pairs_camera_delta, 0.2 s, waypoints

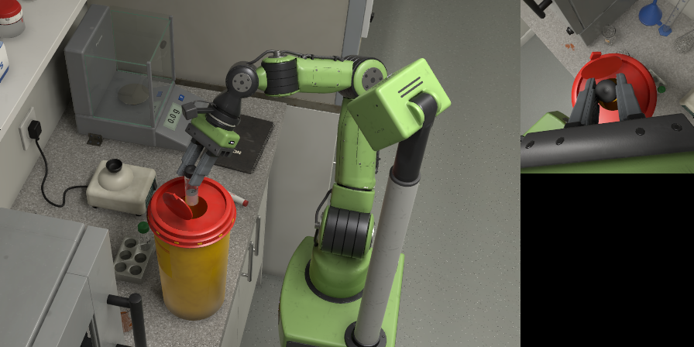R -141 3 1679, -48 84 26, -69 -55 47, 27. Camera 1646, 4 -69 -73

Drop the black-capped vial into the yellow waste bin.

position x=-2 y=+16 z=+18 grip=-6
